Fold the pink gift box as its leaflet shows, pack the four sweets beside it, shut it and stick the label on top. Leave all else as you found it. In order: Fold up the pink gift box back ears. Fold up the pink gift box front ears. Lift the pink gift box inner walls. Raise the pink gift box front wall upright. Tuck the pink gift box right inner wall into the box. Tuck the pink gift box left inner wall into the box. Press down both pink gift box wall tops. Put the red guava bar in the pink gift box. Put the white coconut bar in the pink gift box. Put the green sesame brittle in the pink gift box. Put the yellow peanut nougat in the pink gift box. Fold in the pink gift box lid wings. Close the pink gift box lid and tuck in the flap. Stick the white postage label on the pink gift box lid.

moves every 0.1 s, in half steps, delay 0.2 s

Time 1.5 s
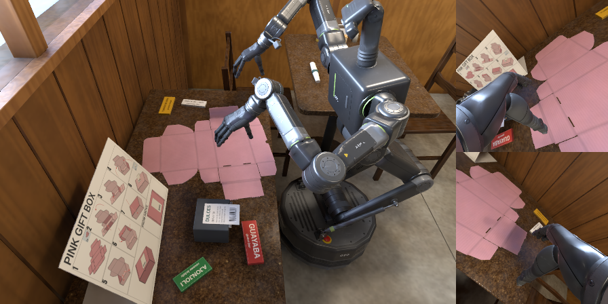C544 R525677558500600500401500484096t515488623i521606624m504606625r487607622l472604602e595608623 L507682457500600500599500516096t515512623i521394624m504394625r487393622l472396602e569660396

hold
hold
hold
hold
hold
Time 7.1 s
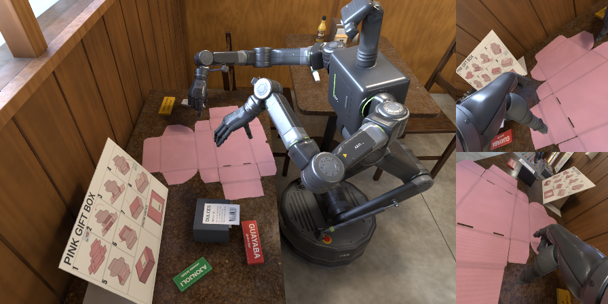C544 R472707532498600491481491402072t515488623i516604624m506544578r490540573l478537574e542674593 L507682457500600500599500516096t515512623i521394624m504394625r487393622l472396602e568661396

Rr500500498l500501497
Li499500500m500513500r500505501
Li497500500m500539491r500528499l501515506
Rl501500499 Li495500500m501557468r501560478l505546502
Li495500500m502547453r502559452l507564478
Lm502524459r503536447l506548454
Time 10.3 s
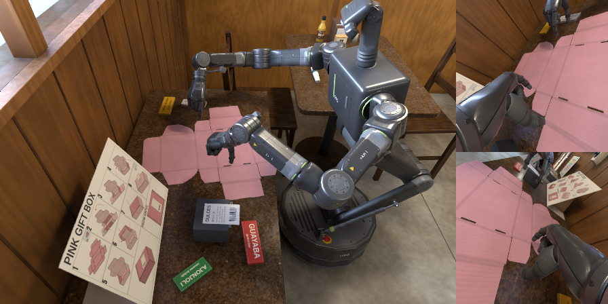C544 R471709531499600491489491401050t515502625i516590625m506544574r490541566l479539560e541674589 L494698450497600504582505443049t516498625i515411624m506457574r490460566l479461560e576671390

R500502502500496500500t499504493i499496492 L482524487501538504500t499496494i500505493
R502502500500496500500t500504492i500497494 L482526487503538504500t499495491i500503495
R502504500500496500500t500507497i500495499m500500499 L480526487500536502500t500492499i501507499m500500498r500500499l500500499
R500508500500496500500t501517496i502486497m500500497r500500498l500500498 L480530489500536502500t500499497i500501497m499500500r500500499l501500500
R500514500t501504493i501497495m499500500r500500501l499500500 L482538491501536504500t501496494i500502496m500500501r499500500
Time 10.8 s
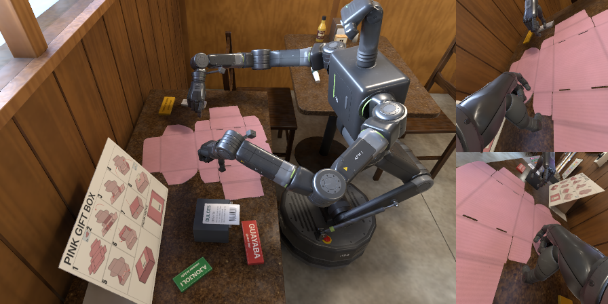C544 R470711531500600491492491401038t515509616i515582613m506544574r490541566l479539560e540675588 L488706447497600507559507420038t515490616i515419613m506457574r490460566l479461560e573675395

R502536500500498500500t501500493m500500501r500500501l500500501 L489556492500526502500t500493497i500505498m500500499r500500499l500500499
R504554497t500496496i499505497l500500501 L493566495500516502500t500500497i500500497m501500500r500500501l500499500
R504542499t500498498 L498548498t499499500i500502499r501500500
R502514500 L500516500t500491498i501509496m500500498r500500498l500500499
Lt500500499i500499500m500500501r499500500l500500501
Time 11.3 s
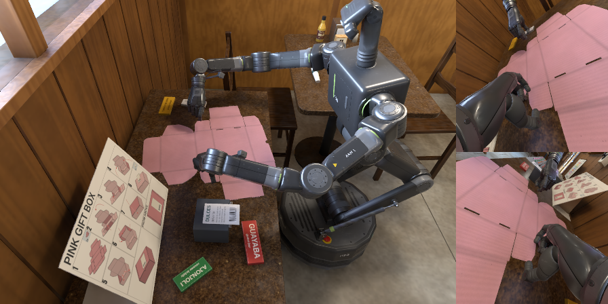C544 R470719531500600491495491401029t516516608i516577608m506544574r490540566l479539560e540678586 L484718445497600508537509407027t516482611i516424610m506457573r490460565l479461559e567678404

Rt500501499i500498500 Lt501493496i501507497m500500498r500500498l500500498
Rt500502500 Lt501503497i500496500m500500502r500500501l500500501
Rt500508499i501493498m500500498r500500498l500500498 Li500498500
Rt500502500i500498500m499500500r500500499l501500500
R502498500i500501500m500500501r500499500 Lr500500501
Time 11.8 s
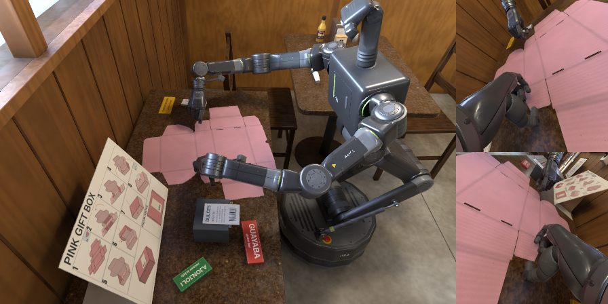C544 R470721531500600491495491401028t516517607i516576608m506544574r490541566l478539560e540679586 L484721445497600508536509407020t516478607i517429607m507457573r490460564l478461558e567679404

R502506500t500497500m500500501r500500501l500500501 L502506502
R502516500 L502516500
R504524499 L502524500
R502522500 L502522500
R502512500
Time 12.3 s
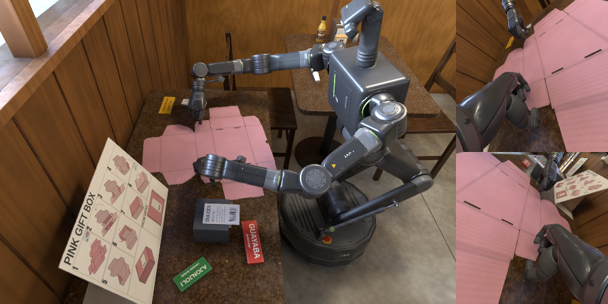C544 R470723531500600491495491401026t516519606i516575607m506544574r490540566l479539560e541679585 L484723445497600508536509407026t516481606i516425608m506457575r490460566l478461560e567680405

L502502500
hold
Rt501500500
hold
hold
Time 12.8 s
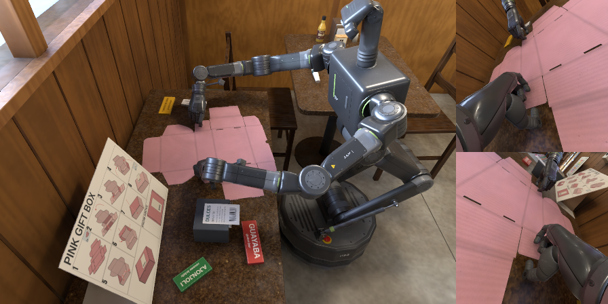C544 R470725531500600491495491401026t516519606i516576607m506544574r490540566l478539560e541681584 L484725445497600508536509407026t516481606i516425608m506457575r490460566l478461560e567682405

L502500500500502500500t500501501
hold
Rt501500501
hold
L504502499
R504504497502500500500 L504504499498500498500e498494500
R505506491504498499500 L502506502496498499500e496492503
R505506481504498499500 L501506510
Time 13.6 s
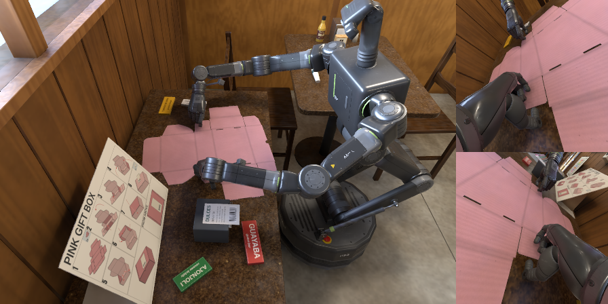C544 R470725531500600492495492401026t516519606i516576607m506544574r490540566l478539560e541681584 L484725445497600508535508407026t516481606i516425608m506457575r490460566l478461560e567681406

R506506473 L499506520
R506504473 L498506527
R507502477496500499500t500501500 L498502527504502499500
R507496481482500501500 L499498522517502506500
R506490485468500501500t501504499 L502490516530500510500t501496499
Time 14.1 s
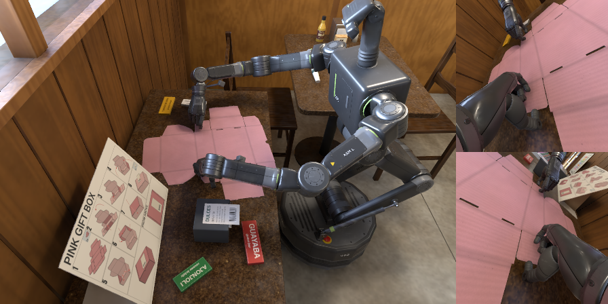C544 R471725528500600495495495400029t516516607i516575607m506544574r490540566l478539560e540680582 L483725447497600505536506407029t515485607i516425608m506457575r490460566l478461560e566680406

R504484487466500501500t502506498e510518515 L502484514532500511500t501494498
R506476485472500502500t502507497 L500476516526500510500t502493497
R507468481482498503500t502509496 L501468520517500507500t502491497
R508460474 L502460526t502490496
R509460468t503510495 L501462534t503489495
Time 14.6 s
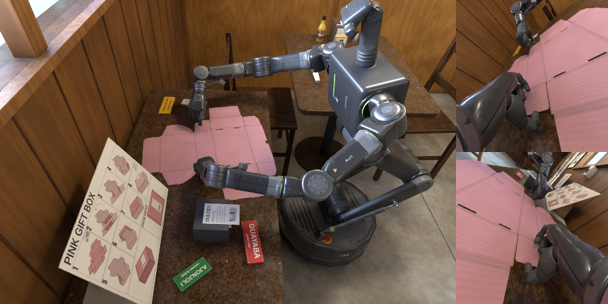C544 R470722527498597474495474404031t515513609i516575607m506544574r490540566l478539560e542683586 L483722448491597524535526410032t515487609i516425608m506457575r490460566l478461560e569684404

R510466462498500498500t503510495 L498466539502502500500t504489494
R511474454502500498500t503509495 L497470547500502498500t504489495
R510478448508500497500t503506497 L496476553493500495500t504492496
R510484446510500499500t503502499 L494484555491500495500
R508488448510500499500t503498501 L494488552491500495500t503501501
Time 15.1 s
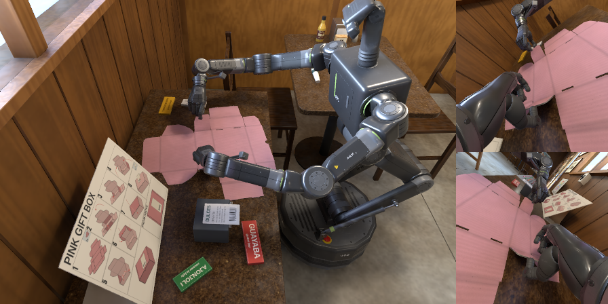C544 R472711522498597474495474404020t516524603i516575607m506544574r490540566l478539560e541680586 L483711452490596524534526410020t516476603i516425608m506457575r490460566l478461560e568681404

R511496450512500498500t502496502 L496496551489500496500t502504503e478480526
R513494450516500500500t500496502 L496494551485500496500t501505503
R514508455516500502500t499496502 L497508547485500494500t500505503
R512524460514500500500t499496502 L498526541487500494500t499504502
R507540469t499497502 L497540531491500497500t498503502
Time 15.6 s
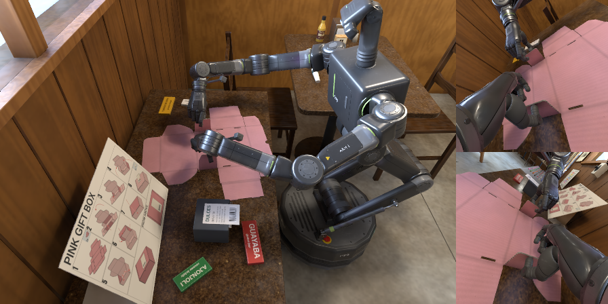C544 R473710510500599486495486401023t519522604i516575607m506544574r490540566l478539560e538676579 L481710465495599513535514407022t519478605i516425608m506457575r490460566l478461560e562676410

R504546475 L497546523t498502501
R504550487t499499501 L500548514t498502501
R503550495t499499501e503516491 L501550504
R500540500t499500500m500499500 L500544498500498500500m500501499
R502518498500500502500t499500500 L502518500t500499500
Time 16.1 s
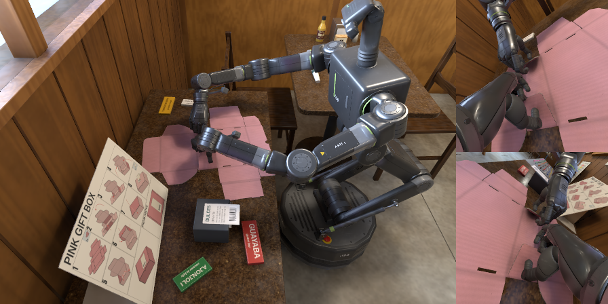C544 R475720503500600491495491401027t518518607i516575607m506544574r490540566l478539560e537679573 L480720472497600508535508407027t516482607i516425608m506456575r490460566l478461560e559677418

L504506499
R502500502t499500500 L504500499
R501470504t499500500 L501470496
R500436510 L502436490
R498416525 L507416477
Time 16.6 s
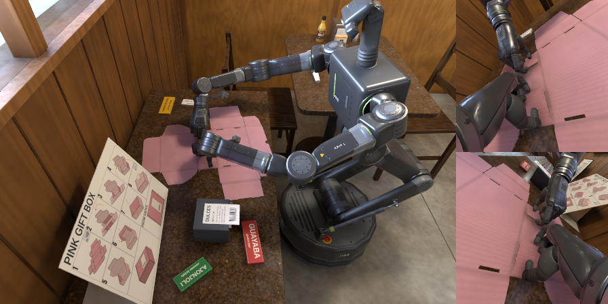C544 R475724503499600491495491400026t516519606i516575607m506543574r490540566l478539560e538680573 L480724472497600508536508407026t516481606i516425608m506457574r490460566l478461560e560680419

R498422539 L513422464e502462471
R495430549t501500500 L511430450
R500444553 L516444447
R532472550500496498500 L545472461500504500500
R568498546500492498500e529516574 L580498478500508500500
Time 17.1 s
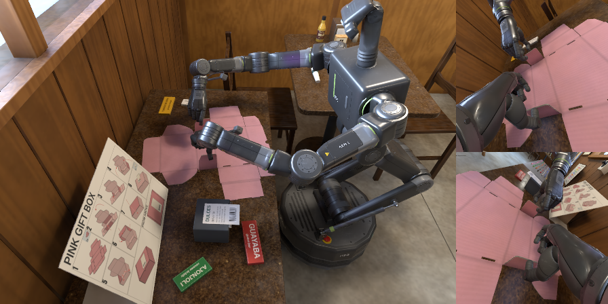C544 R473705512499600491495491401026t516518606i516575607m506543574r490540566l478539560e537673578 L481705463497600508536509407026t516481607i516425608m506457574r490460566l478461560e560672412

R592514545500490500500 L601514487500512500500
R600516546500488500500 L609516488500512498500
R600516546500488500500 L609518488502512498500e565520438
R598518546500488498500 L607518488502512498500
R600518548500488498500 L611518485500512498500
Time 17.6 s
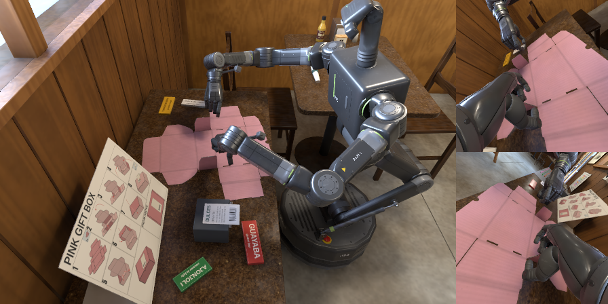C544 R492706524499600491503491400026t516518606i516575607m506543574r490540566l478539560e545677597 L503706457497600508529508405026t516481607i516425608m506457574r490460566l478461560e573677395

R600518546500488498500 L609518488500512498500
R600520546500488498500e565494569 L609520488502512500500
R593526543500488498500 L603528488502512500500
R567550530 L573550491
R537568515500496498500 L540566496500504498500
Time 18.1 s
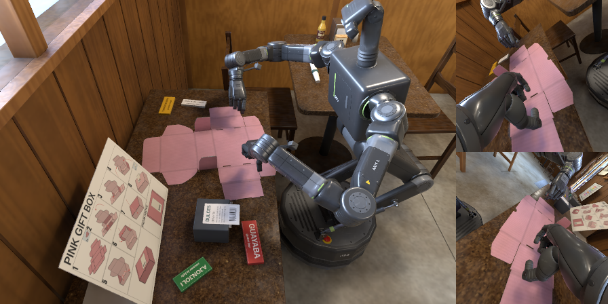C544 R518711536501600491513491401026t516518606i516575607m506543574r490540566l478539560e562678616 L531711454497600509518509402026t516481607i516425608m506457574r490460566l478461560e591680381

R515552504 L514552500e514512498
R504518501
hold
hold
hold
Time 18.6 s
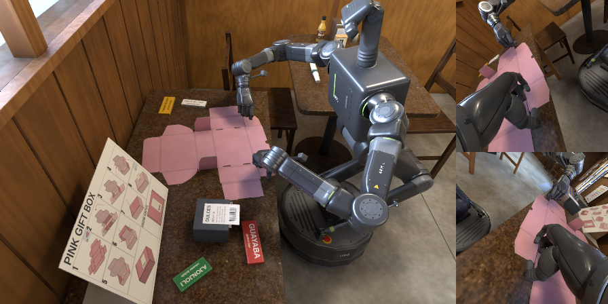C544 R524721539502600491516491402026t516518606i516575607m506543574r490540566l478539560e569680622 L538722453499600509516509402026t516481607i516425608m506457574r490460566l478461560e600682378

hold
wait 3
L502496500
hold
hold
hold
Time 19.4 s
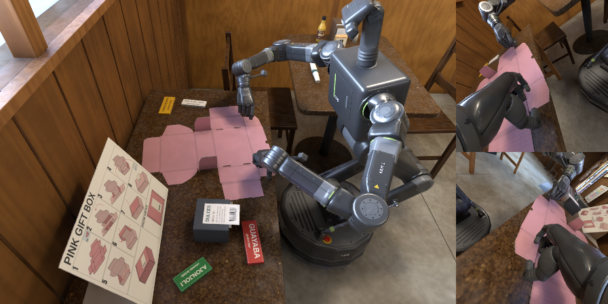C544 R525721539502600491516491402026t516518606i516575607m506543574r490540566l478539560e570680622 L538721453499600509516509402026t516481607i516425608m506457574r490460566l478461560e600682378

R502518498504500501500 L502520500498500498500
R501536494507500503500 L500536502496500499500
R504530485 L500530514
R505510477 L498508525
R506504475 L498504527
R507502477496500499500 L499502522504502499500
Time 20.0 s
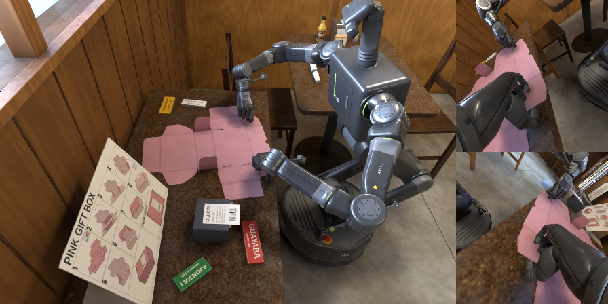C544 R525726538500600494516494401026t516518606i516575607m506543574r490540566l478539560e569682621 L538726454499600507516507402026t516482606i517425607m506457574r490460566l478461560e599684379

R507498483481500495500i500500501 L501498518518502501500
R506492487469498493500t499505499 L502492514531502505500t499495499
R506484489467498493500t499507498 L504484512533500505500t499493498
R506476487473500496500t498508498 L502476514529500504500t499492497
R507468483481500497500t498510496 L501468518519500503500t499490496
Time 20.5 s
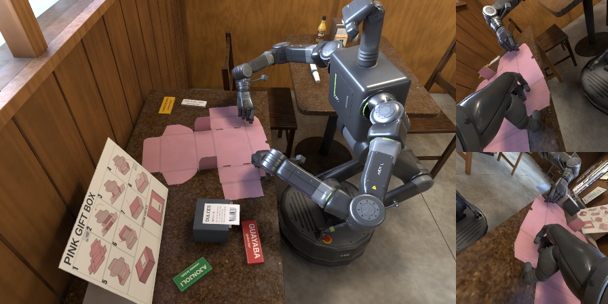C544 R525724536502599485515485402031t517513608i516575608m506543574r490540566l478539560e570683621 L537724456498599515516515402031t517487608i516425608m506457574r490460566l478461560e600686379

R509464476t498511495 L501464522t498489495
R508466474t499512494i500501500 L502466526t497489494
R510466470498498500500t498509499i501495500m500500499r500500499l501500499e482492491 L501466530502502500500t497491498i500503500m500500499r500500499l501500499
R512462460504498501500t498517497i501490498m500500497r500500497l501500497 L498462541498502498500t498484496i501510498m500500497r500500497l501500497
R515460449508498501500t499526493i502486496 L498458551492502499500t499474492i502514496
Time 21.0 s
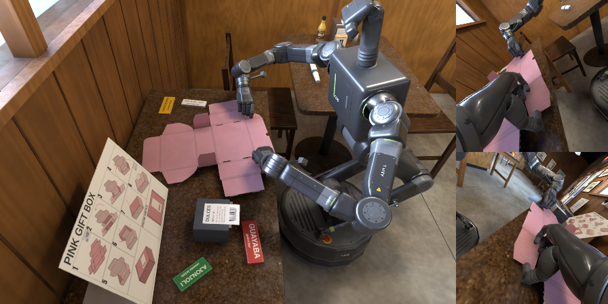C544 R525718534504596473514473405032t518512610i517573606m506543574r490540566l478539560e572683622 L537718458495596527516527405031t519488610i517427606m506457574r490460566l478461560e603686378

R516464443510498500500i501492499m500500497r500500497 L498462557490502500500i501509498m500500497r500500497e444484521
R517470437510498502500t498529492i500500503m500500497r500500497l501500497 L498468565490502500500t498470490i500501502m500500497r500500497l501500498
R502498500500500500500t497530491i498507506m500500497 L502498500500500500500t497469490i499495505m500500497l501499498
R501504510t497535491m500500497r500500497 L505504491i498491507m500500497r500500497l501499498
R504504501500500500500m500500497r500500497l500500498 Li499496504m500500497r500500497l500500498
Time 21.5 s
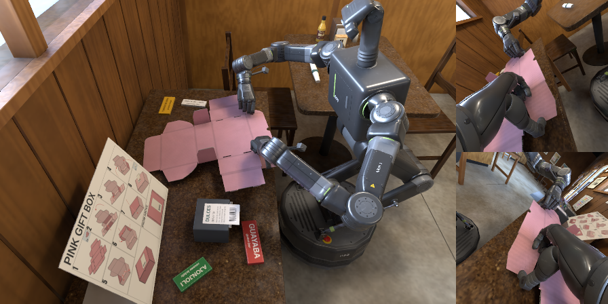C544 R525710528503598480514480403040t520494615i520555599m506543570r490540562l479539556e566680619 L536710463496598521517521404038t520503615i520444598m506457570r490460562l479461556e596682380

Ri500500501m500500497l500500498 Li500501500m500500497l500500498
Rm500500497r500501497l500501498 L501496518498502500500m500500497r500499497l500500498
R507504483t498521494i499504503m500500497l500501498 L503504518t498480493i499498502m500500497l500499498
R510524488500496500500t498517495i499506504m500501498 L506524513498504500500t498484494i499495503m500499498
R511544492502494502500t497515495i498508504r499501499l500501499 L510544511496506501500t498486495i499493503m500499498r499499499l500499499
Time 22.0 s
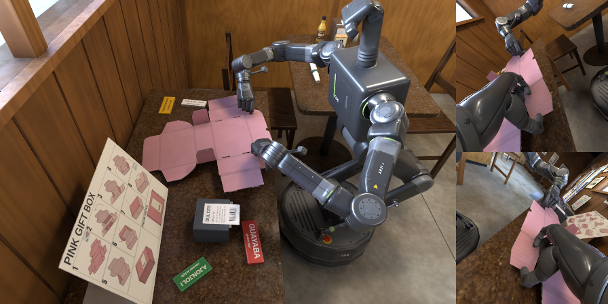C544 R524711532503597478513477403034t518504614i518563603m506543565r491540558l479540553e568680621 L536711460496597523517523404032t518494613i518436603m506456565r490460558l479460553e599682378

R509554495506494501500t498513496r499502500 L507554509494506499500t498489495i499493503m500499499r499499499l500499499
R507552493512496502500t498511496i499507503m500500501l500501501 L505552509490504498500m500500501r499498500l500499500
R505540491521498505500m500500502r500500502l500500502 L503540510479502497500t498489496
R506526489527500506500t498511497 L502524512473502496500t498488496i499497502m500500501r500499500
R506520487523500503500t498513497i499501502r500500501 L500518516475502496500t498487497i499500502
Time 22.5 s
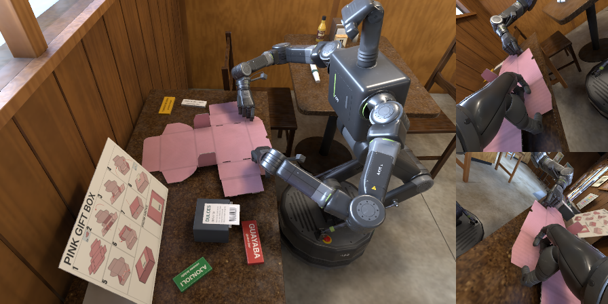C544 R525722533503598482516481403034t517507613i518567604m506544564r490542557l478541551e569683620 L537722459497598518515518403033t517491612i518433604m506455563r490458556l478458551e599686379

R506512485514498502500t499515497i500499501m500500499r500501499l500500499 L500510516483500496500t499485497i500502501m500499499l500500499
R504504483510498500500m500501498r500501498l500501498 L500502516490500498500r500499499
R506498483506498499500t499514497r500501498 L500496516494502499500i500501500
R506488483496498499500i500500501 L500488516502502502500t499487497i500499501
R507480483486498498500t498513497i499502501 L503478518515502504500t498488496i499497501
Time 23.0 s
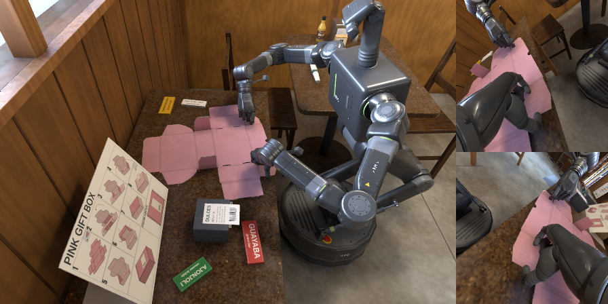C544 R525724534500600501516501401034t517508612i518568605m506544564r490542558l478541552e564682617 L537724458500600499516499401033t517491611i518432605m506455563r490457556l478458551e593684382

R509470482473500496500t498513497r500500499 L503468520529502506500t498488496
R509468482467500495500t498512497i499503502 L503468520533502505500t498488496i499496502
R507478483i499504502 L503478518t498487496
R506490483490498500500 L501490518509500503500t498486495i499497502
Re493498495 L501494518
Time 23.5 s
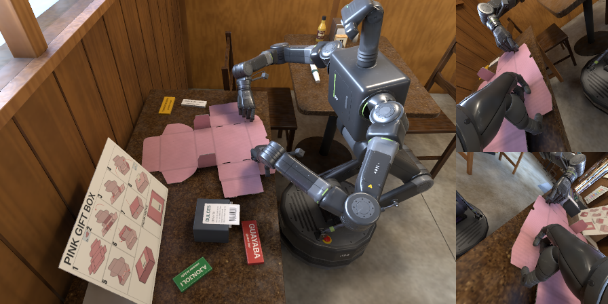C544 R525720532502599488515487402036t517505613i518566604m506545563r490543556l478542551e567682620 L537720459498599512515513402034t518493613i518433604m506455563r490457556l478458551e597685380

L503494518502502500500t498485495
L503494518502502500500
R508494485
hold
hold
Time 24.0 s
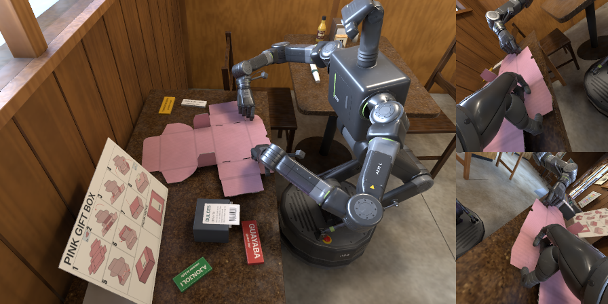C544 R525719532502599484516483403036t517504613i518566604m506545563r490543556l478542551e568682620 L536719460497599516515516402035t518493613i518433604m506455563r490457556l478458551e598685380

R506514489506498501500 L504514512496502499500
R505532493512498502500 L505532507488502498500
R505532493521498503500 L505532507477502497500
R505522493529500504500t499515496i500502501 L503518508471500496500i500499501
R505516491531500505500t499515497i500499501 L501512510469500497500t499485496i500502500
R504508489529498506500t499516497i500497500 L500504512471502496500t499484497i500503500e456484519
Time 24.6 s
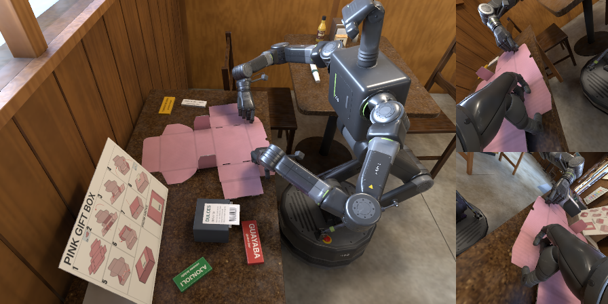C544 R525723533501600492516492402036t517507612i517569605m506545563r490543556l478542551e567682619 L537724458499600508515508401034t517491611i517431605m506455563r490457556l478458551e596685381

R504498489525498504500t499516497 L500496514475502496500
R504492487521500503500t499514497 L500490514477500497500t499486497
R506490489512500502500t499514497i500500501 L502488512486500498500t499487497i500498501
R506488489t499512497i500502501m500500499 L502488512496502501500t499489496
R506484487488498498500t499511497i499503501 L502484514512502502500t499490497i499497501
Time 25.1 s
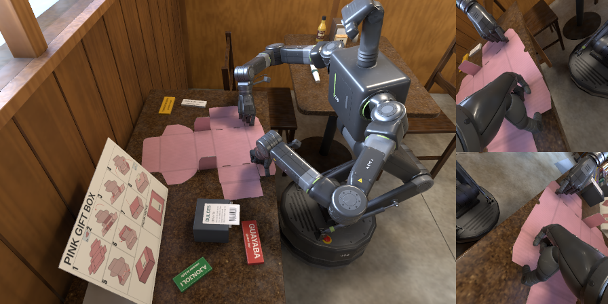C544 R525725534497598517516517403033t517508612i518567605m506545563r490543556l478542551e560681614 L537725458503598483515482403032t517490612i518433605m506455563r490457556l478458551e587681385

R506478485473498496500t500510494i499508501m500498511r500497510l501497509 L502478516527502504500t499491495i499493502m500502511r500503510l501503509
R507474483463498494500t500512493 L503472518537502506500t499489494m500504509
R507472481461498494500t499514491 L501472520541502506500t499487492m500502508
R509472476458500492500t499516490i500501501r500500502l500500502 L502472524541502506500t498485491m500499504r500500502l500500502
R510474472460500492500t498517489r500500501 L502474528541502506500t498484489r500500501
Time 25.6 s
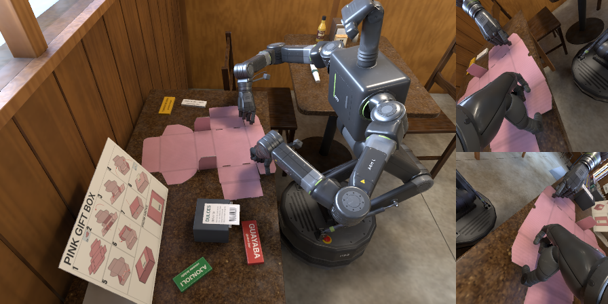C544 R525721533499600505516505401036t518508612i517574607m506543571r490540563l479539558e562681616 L537721458501600494515494401035t517492612i517426607m506457571r490460563l479461557e591682382

R512484472471498494500t498518488 L503484530529502504500t498483488
Rt497517488 Lt498483488
R498504500502500500500 L498504498500500500500
Rt499503496
R492514503t500497499
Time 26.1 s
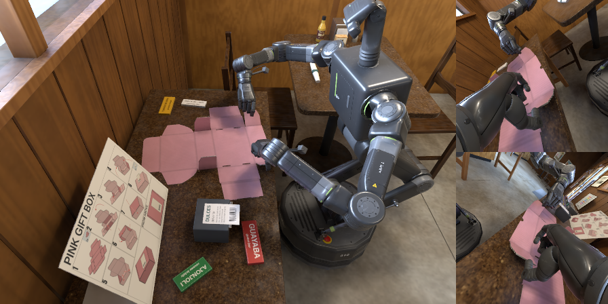C544 R525712532501598482516482403021t517523603i517575608m506543574r490540566l479539560e567681620 L537712460495598517515518403023t517478604i517425608m506456575r490460566l478461559e597683380

Rt499496501 Lt498504500
Rt499494502 Lt498506502
Rt499493503 Lt498507503
Rt498492503 L499508506500500498500t497508503
Rt498491503 Lt497509503
